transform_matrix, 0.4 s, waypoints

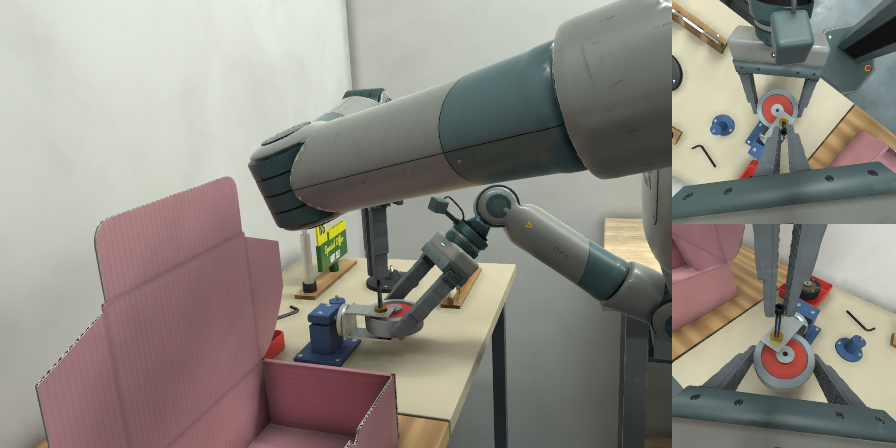R 503 -257 63, 63 36 -68, 50 -87 0, 99. L 515 -230 160, 0 0 -100, -69 73 0, 12. Base. Camera 170 715 494, 39 -89 -24, -92 -38 -8
right matrix: 0.594 0.498 0.632 0.503 0.340 -0.867 0.364 -0.257 0.729 -0.001 -0.684 0.063; gripper: 0.099
left matrix: -0.728 -0.686 -0.002 0.515 -0.686 0.728 0.003 -0.230 -0.001 0.004 -1.000 0.160; gripper: 0.012
base: 0.000 0.000 0.000

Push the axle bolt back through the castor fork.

right matrix: 0.593 0.497 0.634 0.515 0.338 -0.868 0.364 -0.233 0.731 -0.002 -0.683 0.064; gripper: 0.088
left matrix: -0.728 -0.686 -0.002 0.515 -0.686 0.728 0.003 -0.231 -0.001 0.004 -1.000 0.160; gripper: 0.000
